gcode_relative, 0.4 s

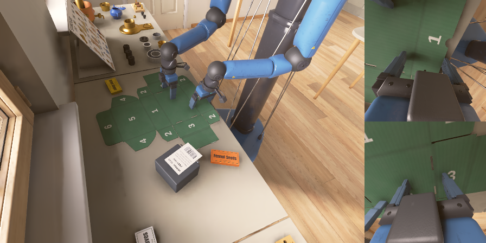R 456 -108 15, 0 0 -100, -4 -100 0, 84. L 361 40 18, 5 -24 -97, -100 -2 -5, 94. Base. Camera 829 586 710, -36 -53 -76, -86 51 5

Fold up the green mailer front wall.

T1 G91 G1 X0.0 Y0.0 Z0.0 A0.0 B0.0 C0.0 S84.0
T2 G91 G1 X-1.6 Y-6.7 Z6.4 A3.4 B-5.2 C-7.1 S94.0
